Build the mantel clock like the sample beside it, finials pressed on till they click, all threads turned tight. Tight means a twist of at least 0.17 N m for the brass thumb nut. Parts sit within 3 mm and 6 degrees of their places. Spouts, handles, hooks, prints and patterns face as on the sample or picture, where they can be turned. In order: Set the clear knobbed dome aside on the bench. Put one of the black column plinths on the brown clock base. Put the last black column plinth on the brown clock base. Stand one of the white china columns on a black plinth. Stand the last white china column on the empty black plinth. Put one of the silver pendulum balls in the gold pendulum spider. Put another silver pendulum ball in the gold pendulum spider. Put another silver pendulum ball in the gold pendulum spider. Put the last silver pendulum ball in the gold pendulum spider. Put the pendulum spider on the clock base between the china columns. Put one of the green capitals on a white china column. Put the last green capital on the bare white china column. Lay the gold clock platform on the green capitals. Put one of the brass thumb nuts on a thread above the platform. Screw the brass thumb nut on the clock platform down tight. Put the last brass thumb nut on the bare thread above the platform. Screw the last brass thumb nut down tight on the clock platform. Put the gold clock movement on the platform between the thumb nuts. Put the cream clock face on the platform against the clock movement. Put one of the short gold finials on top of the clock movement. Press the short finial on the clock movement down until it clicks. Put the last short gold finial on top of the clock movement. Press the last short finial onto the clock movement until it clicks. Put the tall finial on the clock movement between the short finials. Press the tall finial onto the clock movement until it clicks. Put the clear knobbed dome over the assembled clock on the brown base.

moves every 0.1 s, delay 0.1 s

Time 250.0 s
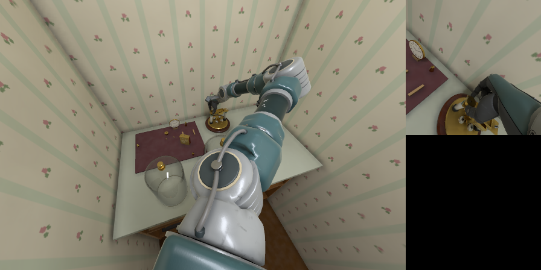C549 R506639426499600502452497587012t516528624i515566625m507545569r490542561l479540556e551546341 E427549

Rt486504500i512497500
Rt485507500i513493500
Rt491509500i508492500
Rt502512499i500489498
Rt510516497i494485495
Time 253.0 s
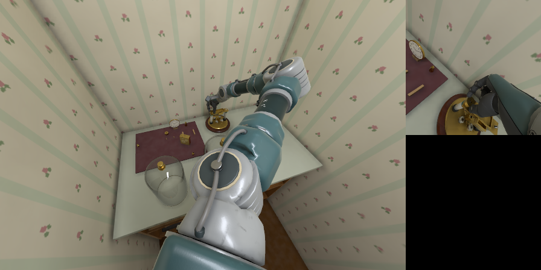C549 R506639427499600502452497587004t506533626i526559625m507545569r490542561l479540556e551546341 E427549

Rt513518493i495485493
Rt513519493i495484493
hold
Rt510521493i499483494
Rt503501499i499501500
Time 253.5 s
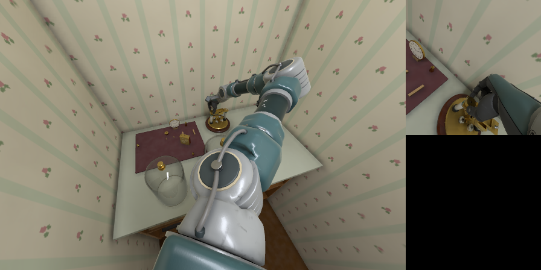C549 R506639426499600502452497587009t513529625i516563625m507545569r490542561l479540556e551546341 E427549

Rt501498499i499504500
Rt500497499i500504500
Rt496498500i502503500
Rt490500500i508500500
Rt486504500i513496500
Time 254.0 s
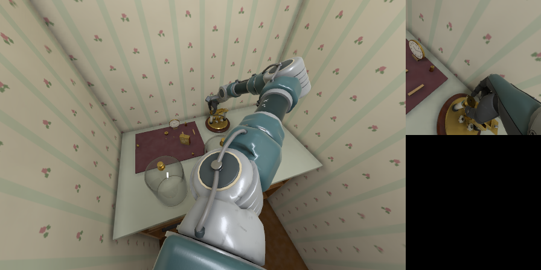C549 R506639426499600502452497587014t515527624i515568625m507545569r490542561l479540556e551546341 E427549

Rt486508500i513493500
Rt494509500i507492499
Rt504513499i498488497
Rt511517497i492484495
Rt513518496i492484494
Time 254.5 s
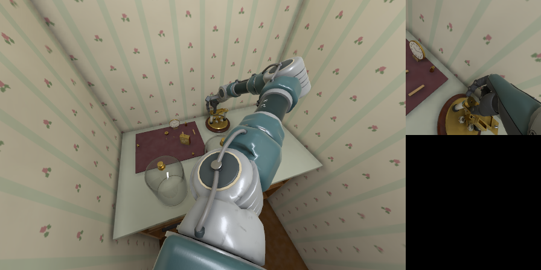C549 R506639426499600502452497587004t501533625i529559624m507545569r490542561l479540556e551546341 E427549

Rt515513498i494488496
Rt515513497i495488495
Ri494488494
Rt513516495i494487494
Rt512518494i494486494
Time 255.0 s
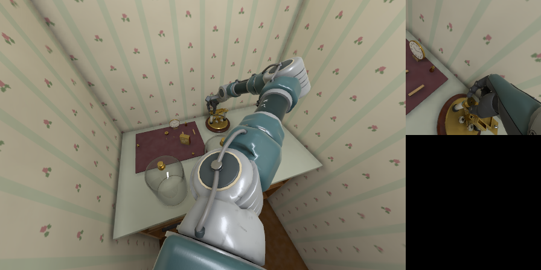C549 R506639427499600502452497587006t507531626i525559625m507545569r490542561l479540556e551546342 E427549

Rt511519493
Ri497484493
Rt508521493
Rt506521493
Rt500499499i498503500
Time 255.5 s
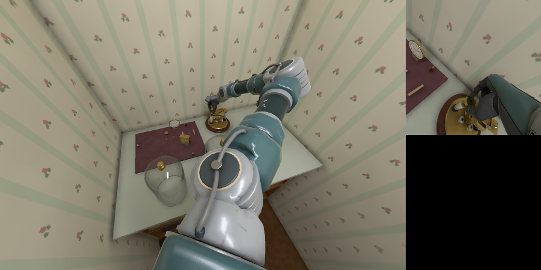C549 R506639426499600502452497587009t516530625i517563625m507545569r490542561l479540556e551546341 E427549

Rt498496499i498505500
Rt496496499i499505500
Rt492498500i505502500
Rt487502500i511498500
Rt485507500i514493500
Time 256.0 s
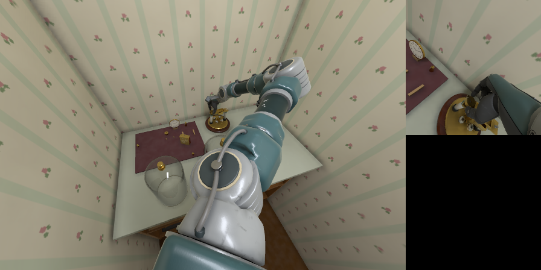C549 R506639426499600502452497587015t513527624i516568625m507545569r490542561l479540556e551546341 E427549

Rt490508500i510492500
Rt500511500i502490499
Rt508515498i494486496
Rt513518497i491483494
Rt515513498i493488496
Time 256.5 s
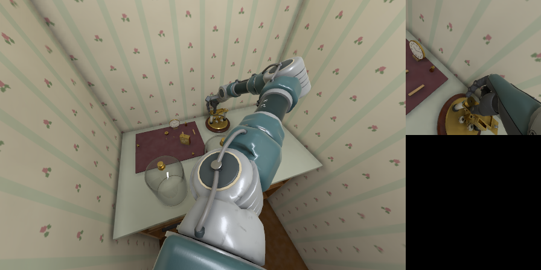C549 R506639426499600502452497588003t502534625i529558624m507545569r490542561l479540556e551546342 E427549

hold
Rt514513497i495488495
Rt513515495i495487494
Rt513517494i495486493
Rt512518493i495485493
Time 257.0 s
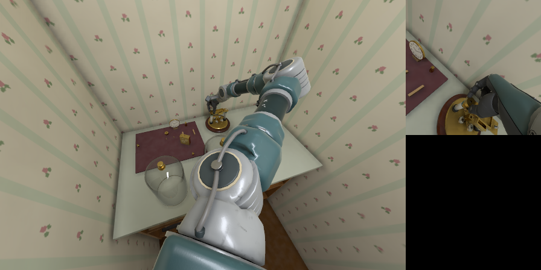C549 R506639427499600502452497587006t508532626i524560625m507545569r490542561l479540556e551546341 E427549

Rt511519493
hold
Rt507521493
Rt500500499i498502500
Rt499497499i498505500
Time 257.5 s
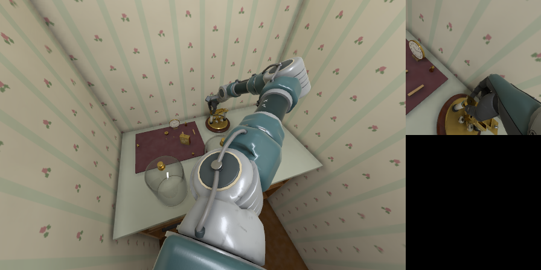C549 R506639426499600502452497587009t517530625i516563625m507545569r490542561l479540556e551546341 E427549

Rt499496499i499505500
Rt495498500i503503500
Rt489501500i509499500
Rt485505500i513495500
Rt487507500i513493500
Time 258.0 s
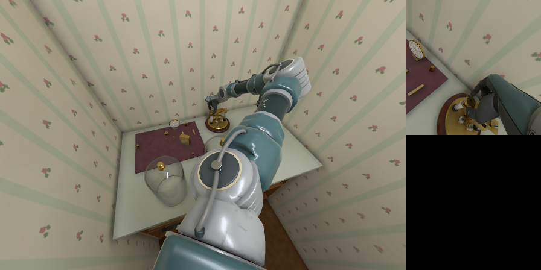C549 R506639426499600502452497587015t511527625i519568625m507545569r490542561l479540556e551546341 E427549

Rt495509500i505491499
Rt505514499i497487497
Rt512518497i492484494
Rt516513498i493487495
hold
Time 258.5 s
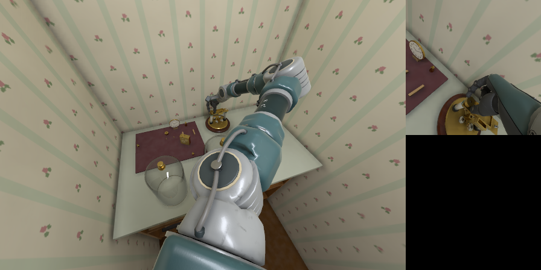C549 R506639427499600502452497588002t503534625i528558625m507545569r490542561l479540556e551546342 E427549

Rt514512497i494488495
Rt513514496i494487494
Rt513515495i494486494
Rt513517494i494486494
Rt513518493i495485493
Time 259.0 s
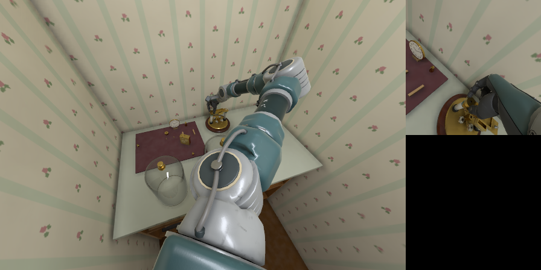C549 R506639427499600502452497587006t507532625i524560625m507545569r490542561l479540556e551546341 E427549

Rt512520493
Ri499483494
Rt502501499i497501500
Rt501498499i498503500
Rt500496499i499504500
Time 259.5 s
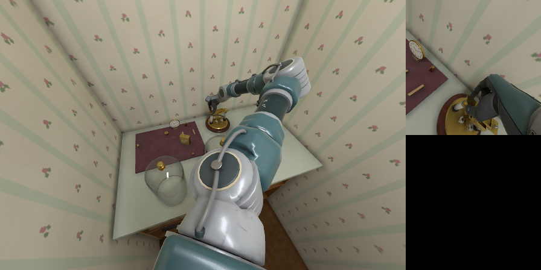C549 R506639426499600502452497587010t516530625i515564625m507545569r490542561l479540556e551546341 E427549

Rt498498500i501503500
Rt492500500i507501500
Rt486504500i512497500
Rt485507500i513493500
Rt491508500i508492499
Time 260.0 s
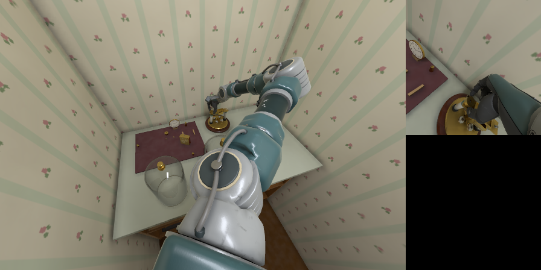C549 R506639426499600502452497587014t508527625i522567625m507545569r490542561l479540556e551546341 E427549

Rt502512499i500489498
Rt510516498i494485496
Rt514518496i492484494
Rt515513498i493487495
hold
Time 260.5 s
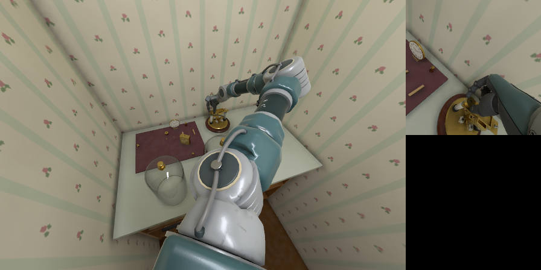C549 R506639427499600502452497588002t503535625i528558625m507545569r490542561l479540556e551546342 E427549

Rt514513497
Rt514515495i494487494
Rt514516494i494486493
Rt514518494i494485493
Rt512519493
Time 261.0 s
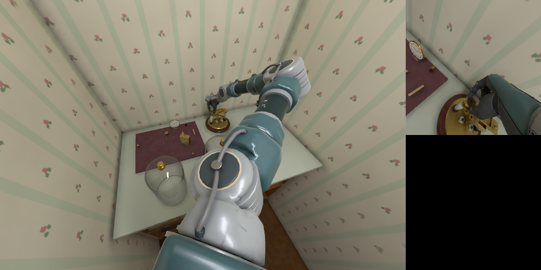C549 R506639427499600502452497587007t508531625i522561625m507545569r490542561l479540556e551546341 E427549

Rt511521493
Ri501483494
Rt503517495i501486496
Rt501506498i500496499
Rt501497499i499504500
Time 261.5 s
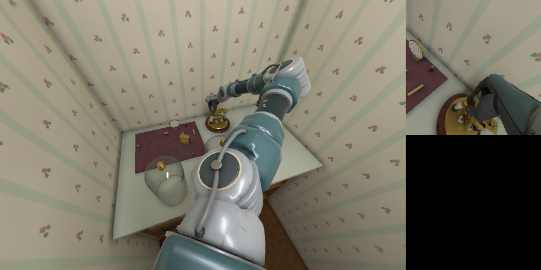C549 R506639426499600502452497587010t516530625i516564625m507545569r490542561l479540556e551546341 E427549

hold
Rt501497500
Rt499499500
hold
Rt501500500
Rt500499500m500500502r500499501
Rm499499504r500498504l500500502
hold
